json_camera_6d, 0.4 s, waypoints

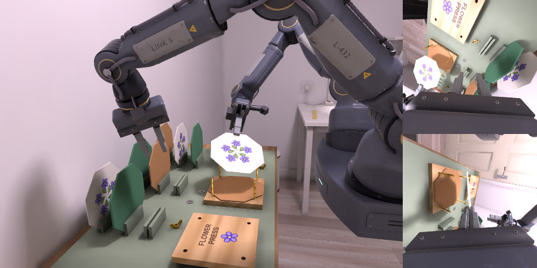R 114 -2 918, -19 66 -72, 11 -72 -69, 1. L -109 35 670, 23 78 58, -94 33 -7, 30. Base. Camera 1252, -5 -96 -28
{"right": {"position": [0.114, -0.002, 0.918], "rotation": [0.976, 0.208, -0.064, 0.108, -0.719, -0.687], "gripper": 0.001}, "left": {"position": [-0.109, 0.035, 0.670], "rotation": [0.250, 0.532, -0.809, -0.941, 0.329, -0.074], "gripper": 0.030}, "base": [0.000, 0.000, 0.000]}

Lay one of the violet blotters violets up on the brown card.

{"right": {"position": [0.122, 0.037, 0.907], "rotation": [0.925, 0.103, -0.365, -0.112, -0.845, -0.522], "gripper": 0.000}, "left": {"position": [-0.188, 0.051, 0.672], "rotation": [-0.222, 0.426, -0.877, -0.971, -0.017, 0.238], "gripper": 0.030}, "base": [0.000, 0.000, 0.000]}
